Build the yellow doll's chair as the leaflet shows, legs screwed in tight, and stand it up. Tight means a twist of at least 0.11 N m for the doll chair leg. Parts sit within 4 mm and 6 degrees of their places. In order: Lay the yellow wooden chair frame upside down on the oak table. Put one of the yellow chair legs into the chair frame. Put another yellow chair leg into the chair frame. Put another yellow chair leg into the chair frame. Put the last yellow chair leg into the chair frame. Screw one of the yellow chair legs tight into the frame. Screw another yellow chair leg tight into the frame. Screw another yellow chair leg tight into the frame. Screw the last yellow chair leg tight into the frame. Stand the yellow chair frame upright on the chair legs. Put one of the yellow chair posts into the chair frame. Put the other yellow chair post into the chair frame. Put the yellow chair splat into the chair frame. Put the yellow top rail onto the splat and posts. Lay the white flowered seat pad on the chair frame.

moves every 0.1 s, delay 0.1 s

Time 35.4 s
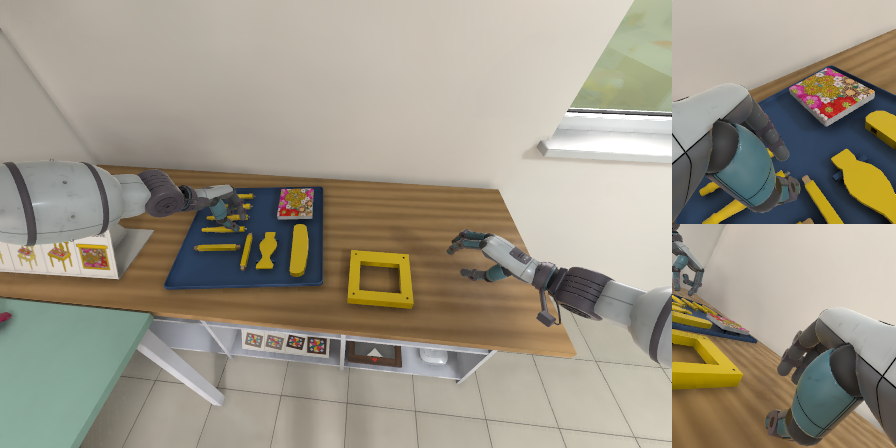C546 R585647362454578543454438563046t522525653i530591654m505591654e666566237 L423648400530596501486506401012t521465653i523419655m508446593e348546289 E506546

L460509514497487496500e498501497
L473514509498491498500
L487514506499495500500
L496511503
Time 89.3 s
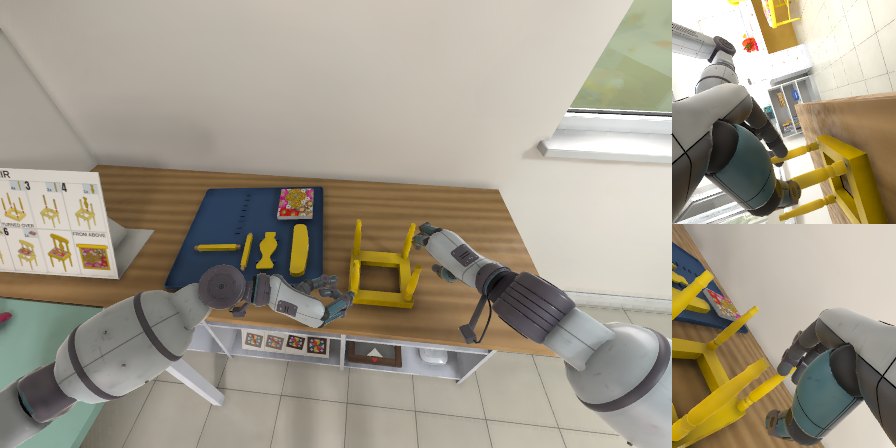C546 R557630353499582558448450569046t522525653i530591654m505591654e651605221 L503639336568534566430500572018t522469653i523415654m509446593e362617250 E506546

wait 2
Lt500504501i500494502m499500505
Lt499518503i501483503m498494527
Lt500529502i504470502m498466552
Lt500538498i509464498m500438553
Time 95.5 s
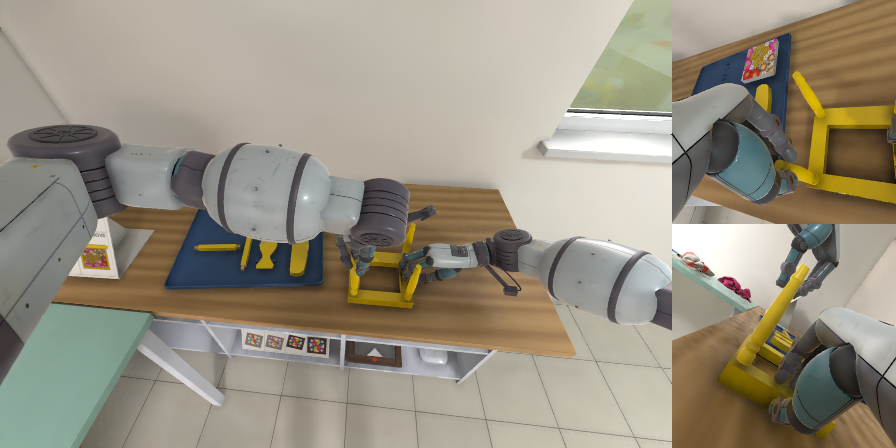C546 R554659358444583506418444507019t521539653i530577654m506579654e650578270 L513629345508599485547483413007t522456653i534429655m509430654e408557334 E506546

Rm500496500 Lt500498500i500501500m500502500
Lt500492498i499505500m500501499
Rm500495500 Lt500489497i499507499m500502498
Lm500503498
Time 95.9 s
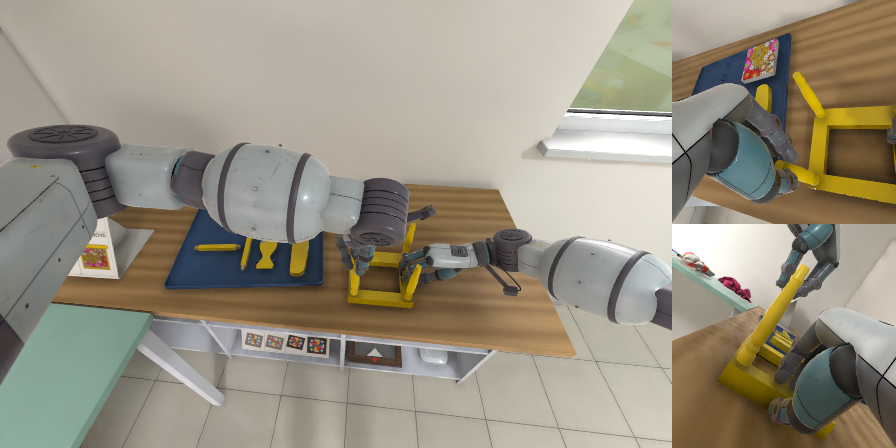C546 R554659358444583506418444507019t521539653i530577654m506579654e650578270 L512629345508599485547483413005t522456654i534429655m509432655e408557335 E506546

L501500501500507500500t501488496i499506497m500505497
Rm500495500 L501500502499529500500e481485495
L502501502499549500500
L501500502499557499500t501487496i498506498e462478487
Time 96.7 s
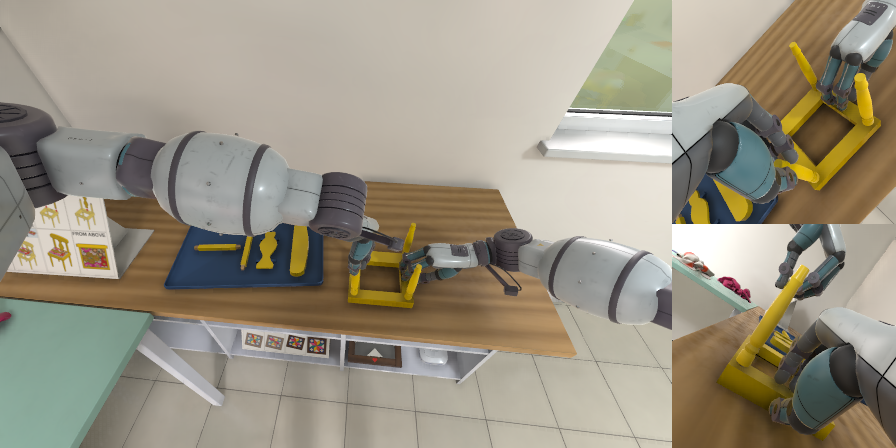C546 R554659358444583506418444507018t521539653i530577654m506577655e650578269 L513629345490598485455482413002t522454653i534430655m509433654e393546329 E506546

Rm500495499 L501500500498542499500
L501500500498539499500e497479499
L501500500498538499500
L501500501498537499500e505487503
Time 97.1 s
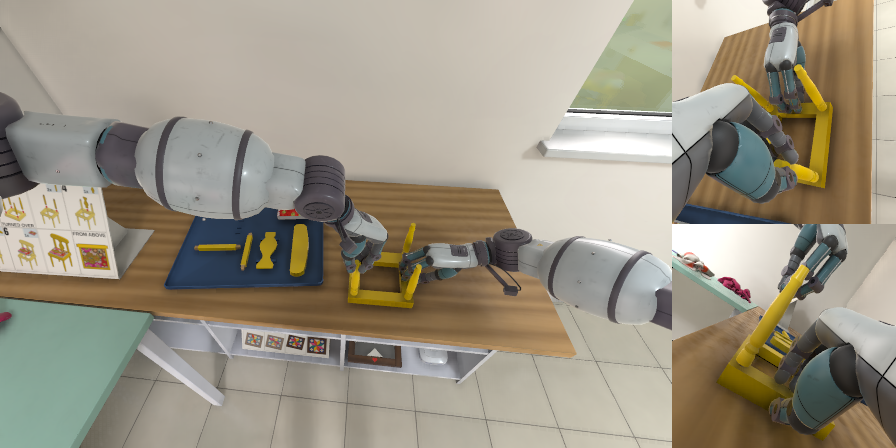C546 R554659358444583506418444507018t521539653i530577654m506577655e650578270 L513629345484598493412482456002t522454653i534430655m508433653e389540327 E506546

L500500500498536500500
L500500500499536500500
L500500500499537500500e512502506
L500500500499538500500
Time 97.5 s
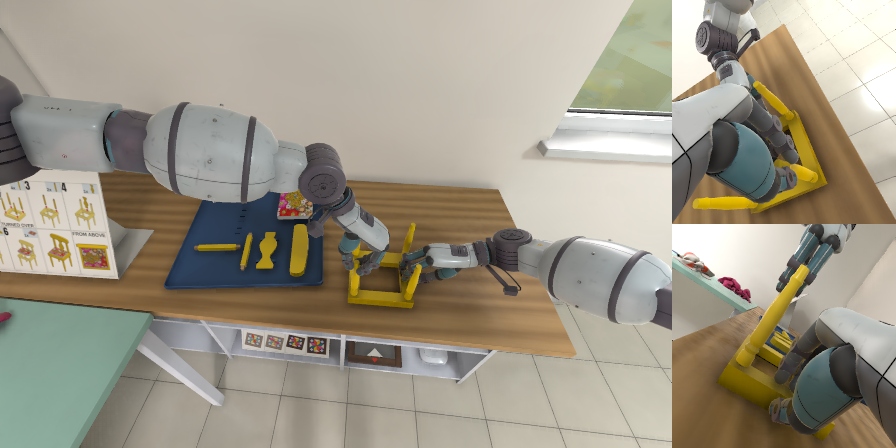C546 R554659358444583506418444507018t521539653i530577654m506578655e650578270 L512629345483599502402483507002t522454653i534430655m508434653e391537329 E506546

Rm501495498 L500500500499539501500e519506509
L499501500499543501500
L499500500499549501500t500485495i498510496m500504498e530508513
L499500500499554502500
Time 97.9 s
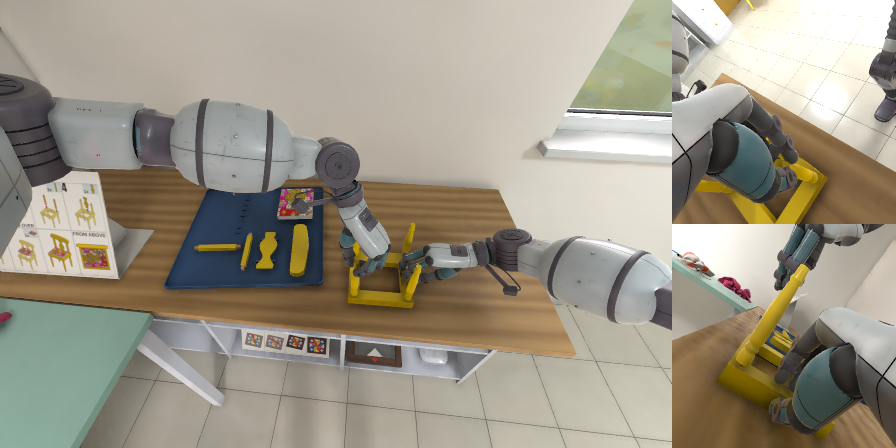C546 R554659358444583506418444507019t521539653i530577654m506578654e650578270 L513629346487599511421483560002t522454653i534430655m508434653e398540332 E506546

Rm500494499 L499500500500558502500e539502514
L499500501500560501500e540498513
L498500501500560502500
Rm499493499 L498500501500560502500e537492510
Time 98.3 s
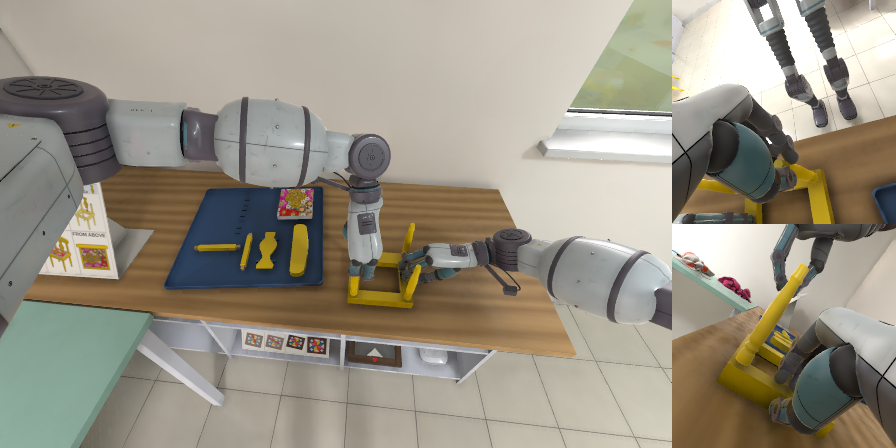C546 R554659358444583506418444507019t521539653i530577654m506579654e650578270 L513629346500599517491483598001t522454653i534431654m508433653e412542337 E506546

L499500502501561502500e533487508
L499500502501561502500e528485506
Rm500492498 L499500502501561502500e521484504
L499500502501549502500t500492497i499505498m500502499
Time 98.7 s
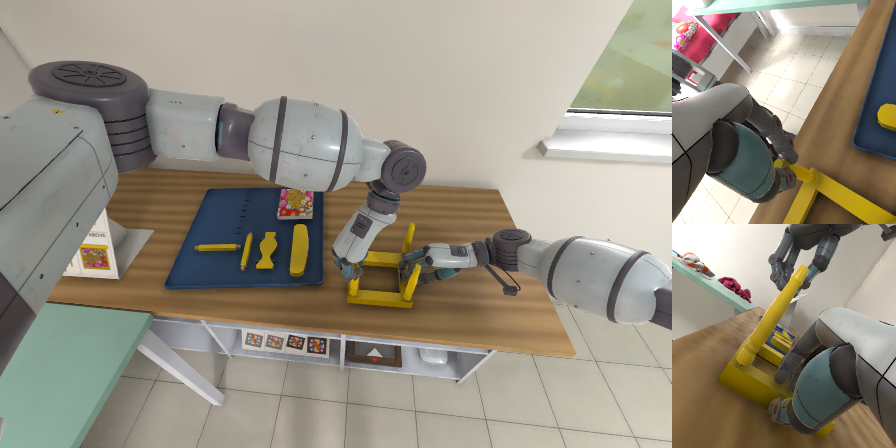C546 R554659358444583506418444507019t521539653i530577654m505578655e650578270 L513630346514598511570482569001t522454653i534431654m508433653e424539341 E506546

L500500502501525501500t500499500i500501500m500501500
Lt500501500i500499500m500499500
hold
Lt500500499i500499500m500498500
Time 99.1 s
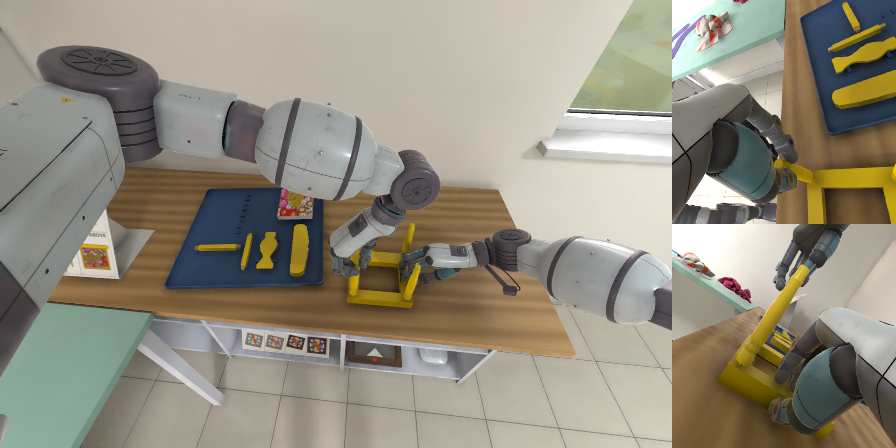C546 R554659358444583506418444506018t521539653i530577654m505578655e650578270 L513630346517599505593483532004t522456653i534430655m508433654e428536341 E506546

L500500501501500500500t500501500i500499500
Rm501492498 Lt500504500i500495500m500495500
Lt500505500i499494499m500492500
L500501502i499495500m501491501
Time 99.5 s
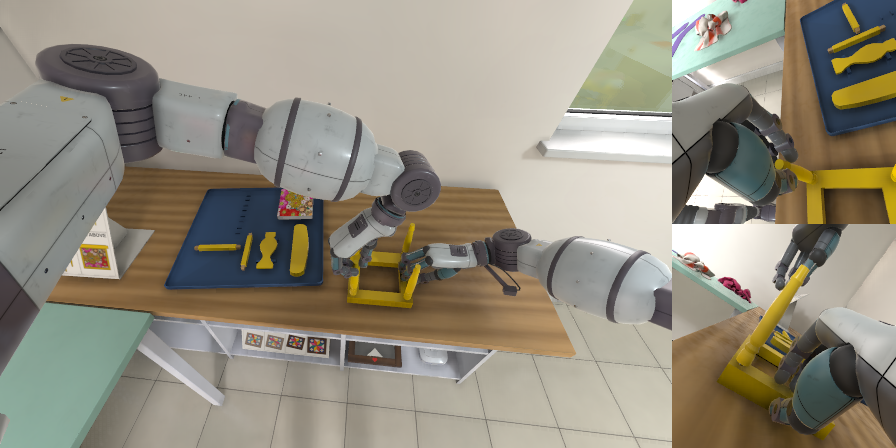C546 R554659358444583506418444507018t521539653i530577654m506578655e650578270 L513629345517598506593482532008t522457653i534427655m508431653e428536341 E506546

L500501502500498500500t500501500i500499500m501495501
L501501502500481500500m500499501e499504500
L502500502500458500500i500501500m500501500
Rm500491497 L502500501500444500500m500501500e486513498
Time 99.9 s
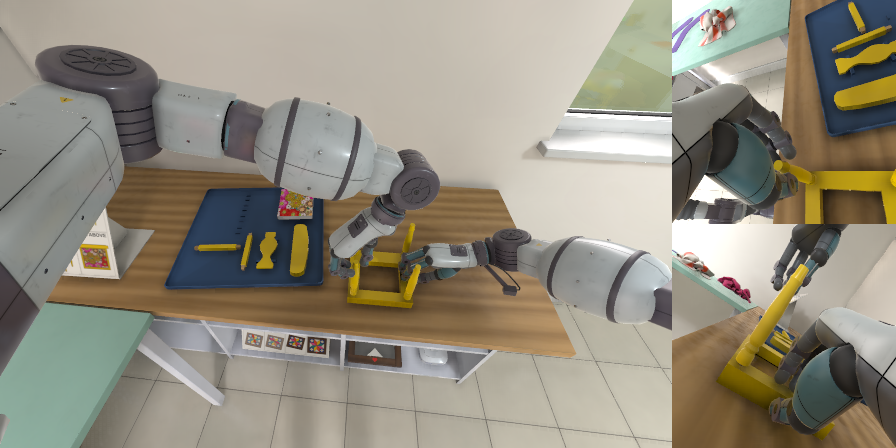C546 R554659358444583506418444507018t521539653i530577654m506578655e650578270 L513629346516598508589482542017t522461653i534424654m509423654e427536341 E506546

L501501500500440499500e479512496
L501500500500439499500e472510494
L500500501500438499500e466508491
L499501501499438499500
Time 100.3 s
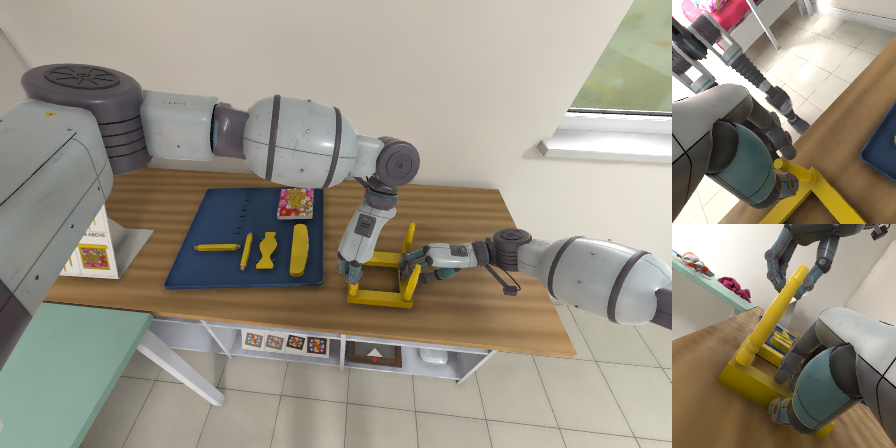C546 R554659358444583506418444507018t521539653i530577654m506578655e650578270 L513629346504598518528482594016t522460653i534424654m509424654e420540340 E506546

L499502501500439498500e457503486
L499502501500442498500
L500501501500445498500e461493485
L500501500500449498500
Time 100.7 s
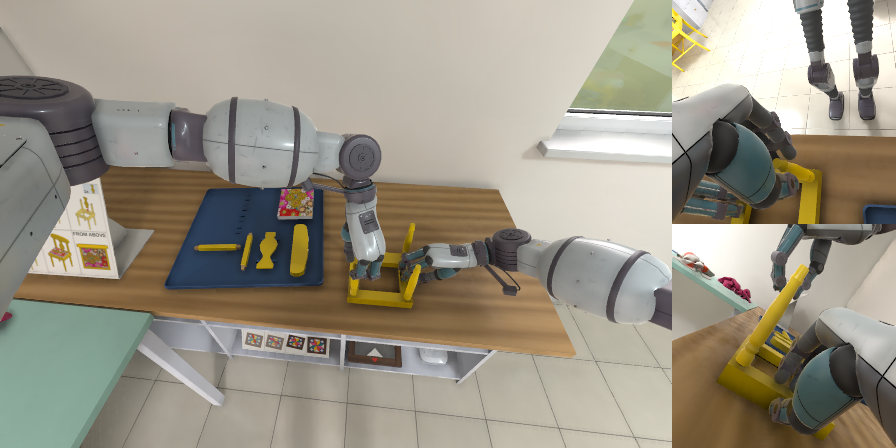C546 R554659358444583506418444507018t521539653i530577654m506577654e650578270 L512629346489598515446481582016t522460653i534424654m509423654e405542335 E506546

L500500501501454498500e472487488
L500501501501457498500
L500501501501460498500
Rm500491497 L501501501501462498500e487487493
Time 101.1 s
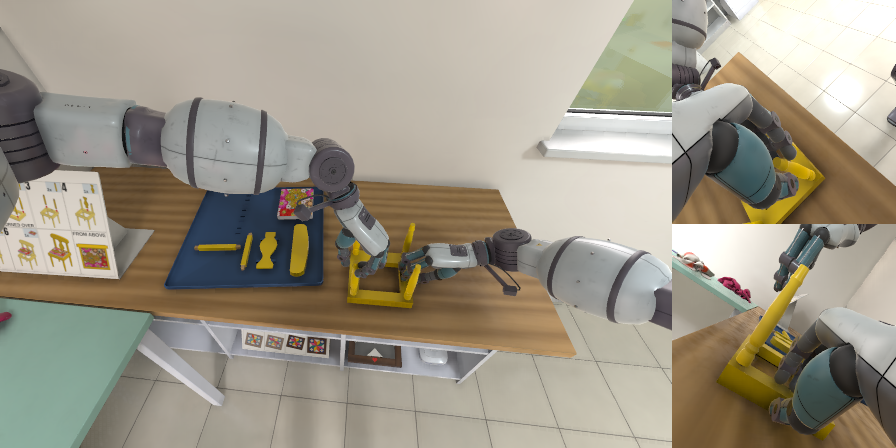C546 R554659358444583506418444507018t521539653i530577654m506578655e650578270 L511629346482598505406481529016t522460653i534424654m509423655e394537330 E506546

L501500501501464499500m500501500e487499493
L501500501501464499500e484525491
L501501502501461499500e483549489
L500501503501459499500e489557489
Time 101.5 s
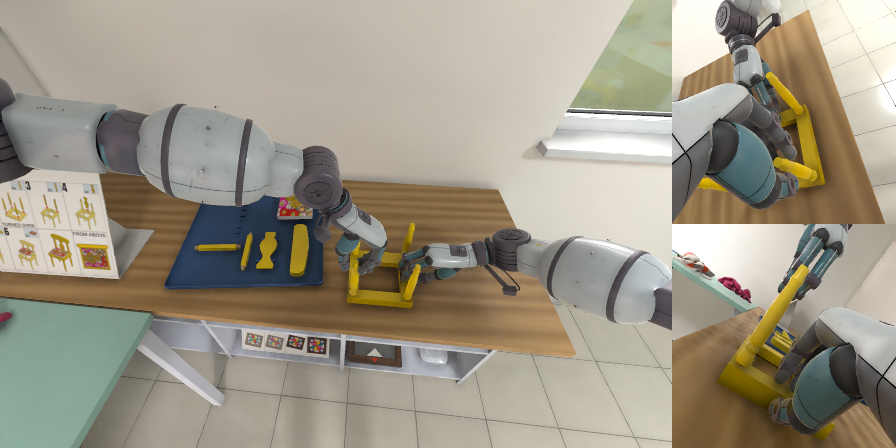C546 R554659358444583506418444506018t521539653i530577654m505578654e650578270 L512629346483598496404482477016t522460653i534424654m509424654e388538327 E506546

L501500503501457499500t500498500i500502500m500502500
L501500501502455500500t500495500i500505500m500505500
L502500499502454500500i500499500m500505500
L502501499501451500500t500496500i500499500m500505500
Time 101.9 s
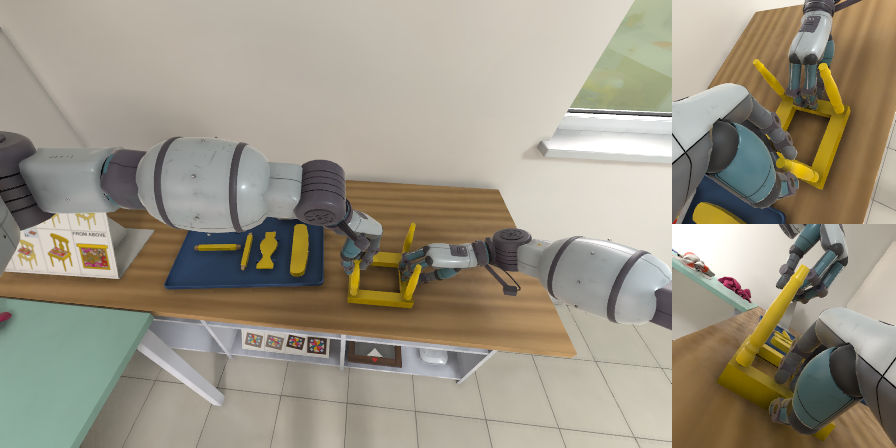C546 R554659358444583506418444506018t521539653i530577654m505577654e650578270 L512629345489598486436482426013t522458653i534425655m509426655e387555325 E506546

L502501500501447501500t500496500m500505500e531520512
L501501500501444501500t500498500m500501500
L501500500501442501500t500495498i499503499m500502498e543523514
Rm501492498 L501501500501451502500t501489496i499506498m499504497e538518512
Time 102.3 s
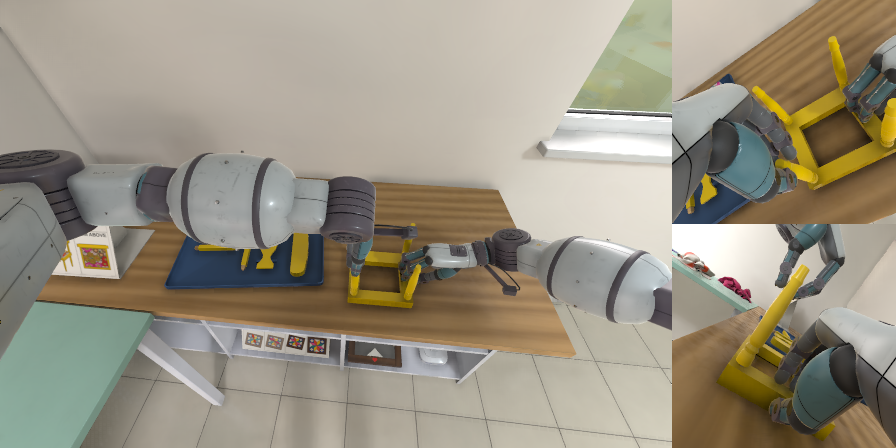C546 R554659358444583506418444506018t521539653i530577654m505577654e650578270 L512629345502598482504482402008t521455654i534424655m509431655e397564328 E506546

L502501501501474502500t502485494i499508497m499507496e524503509
L502500502501504502500t503486495i499507498
L501501502500533502500e481479498
L501500501500551501500t503490497m500502500
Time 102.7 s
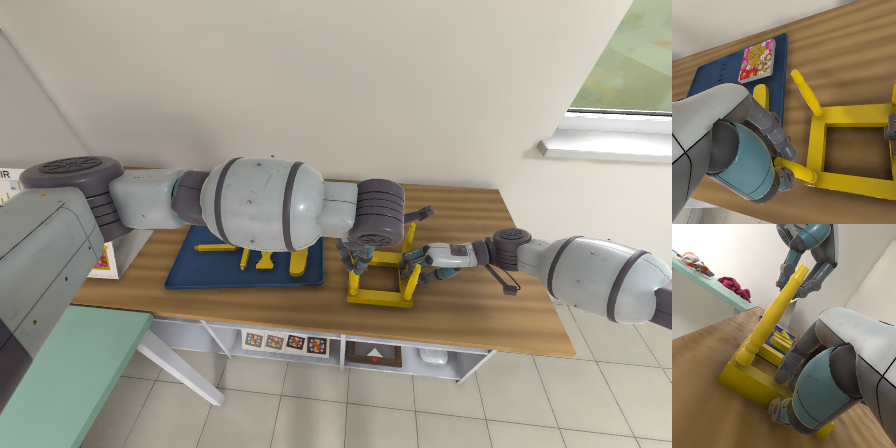C546 R554659358444583506418444507018t521539653i530577654m506577654e650578270 L512629345508598484541482411001t520452652i534426654m508434652e405567331 E506546

L501500501499557500500t503489497e462476488
L501500501499556500500t502488496i499508498
Rm500493498 L501500502499552499500i498509497m500502499e470481488
L500501503499549499500t502487496
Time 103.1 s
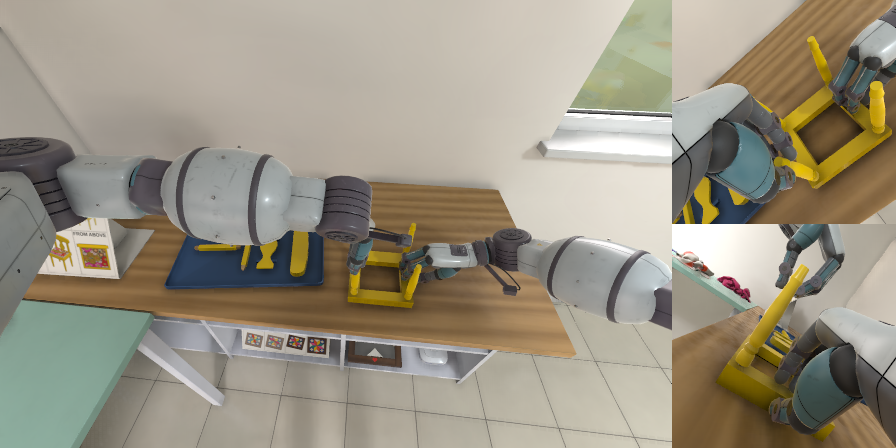C546 R554659358444583506418444507018t521539653i530577654m506576654e650578270 L512629345493598484468482407001t521451652i534426654m508435653e393557328 E506546

L500501503499546499500
L500501501498544499500e489486496
Rm500494498 L500501500498542499500e496482500
L500501499498540499500e504469505
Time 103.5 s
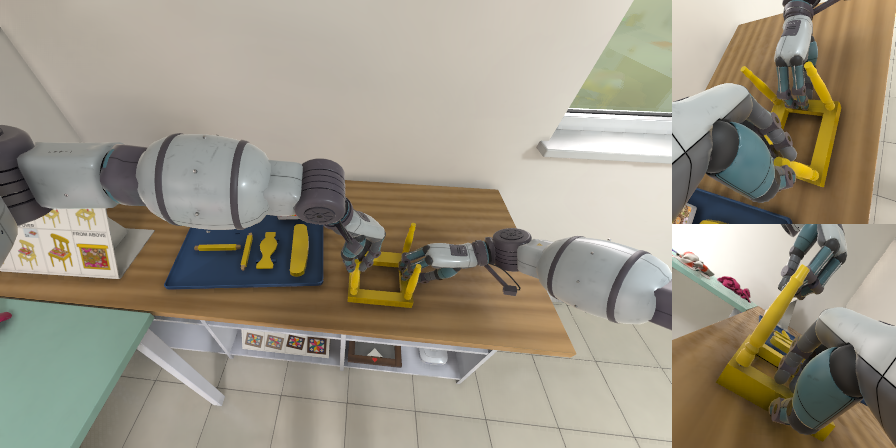C546 R554659358444583506418444507018t521538653i530577654m506576654e650578270 L512629346484598492417482447000t521451652i533425654m508435652e386551325 E506546

L500501499498539500500e509470508
Rm501494499 L500501499499538500500
L500501499498539500500t501489496i499511497
L500501499498540500500e516507508
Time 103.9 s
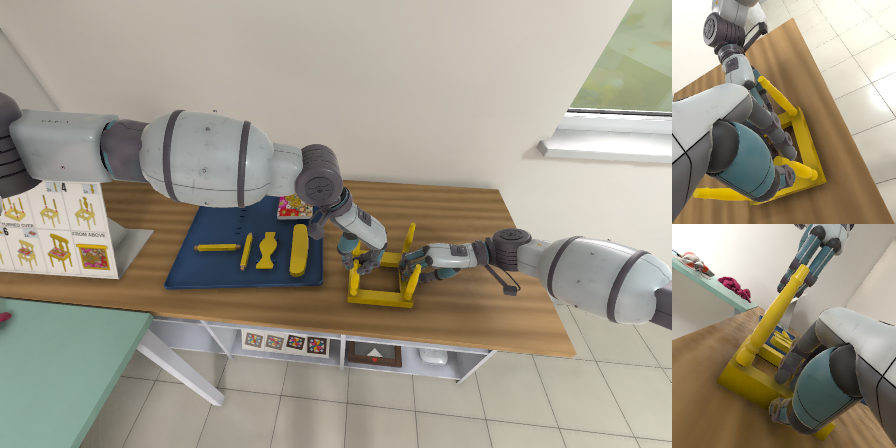C546 R554659358444583506418444507018t521538653i530577654m506578654e650578270 L511629346483598501402483501000t521450652i533425654m508435652e388541327 E506546

L500501500499542501500
L500501500499545501500
L500501500499549501500e529508513
Rm500492498 L500500500499553501500t502488496i498508498m500504499
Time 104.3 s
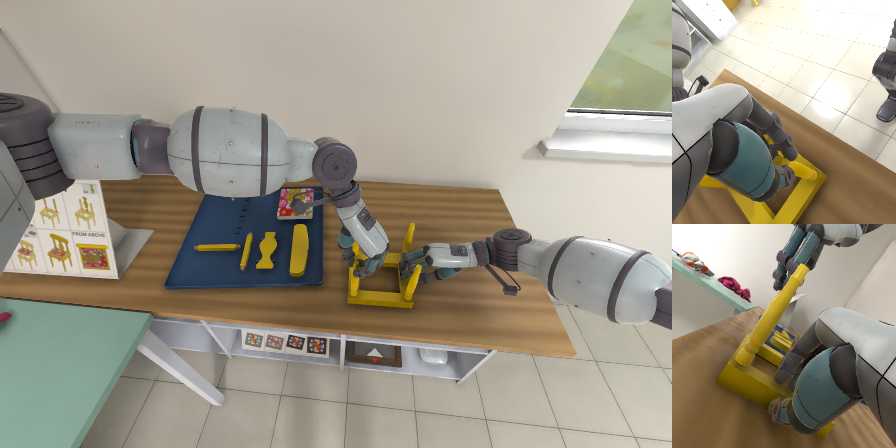C546 R554659358444583506418444507019t521538653i530577654m506578655e650578270 L512629346487599511420483557000t521450652i534426654m508435652e396545331 E506546

L501499500500557502500e540500515
L501499500500559502500e542496515
L500499501500560502500
Rm499492498 L499499501500561502500t501487495i498509497m500504498e538491511
